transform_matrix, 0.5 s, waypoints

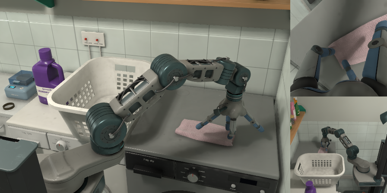R 513 -493 49, 0 0 -100, 98 20 0, 36, tips 0 -27 157, 124 0 138, 0 28 158, -124 0 138. Camera -529 -493 811, 81 28 -51, 31 -95 -3
matrix: -0.196 0.981 0.002 0.513 0.981 0.196 0.004 -0.493 0.003 0.003 -1.000 0.049; gripper: 0.036; thumb: 0.000 -0.027 0.157; index: 0.124 0.000 0.138; middle: 0.000 0.028 0.158; ring: -0.124 0.000 0.138

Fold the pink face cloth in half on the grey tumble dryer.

matrix: 0.140 0.990 0.006 0.519 0.990 -0.140 0.002 -0.499 0.002 0.006 -1.000 0.049; thumb: 0.000 -0.028 0.157; middle: 0.000 0.027 0.157; ring: -0.123 0.000 0.138
